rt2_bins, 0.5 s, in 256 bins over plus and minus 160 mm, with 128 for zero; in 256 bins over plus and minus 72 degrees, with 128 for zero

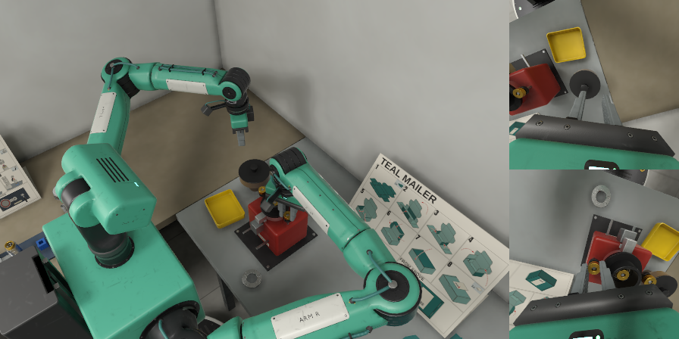R 487 -34 179, 0 0 -100, -44 90 0, 21. L 536 257 222, 1 0 -100, 50 87 0, 31. Base. Camera 62 -536 1142, 36 55 -76, 80 -59 -5

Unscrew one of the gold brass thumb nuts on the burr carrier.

0 128 128 128 128 128 182 175 128 128 128 128 128 128 182 128 128 128
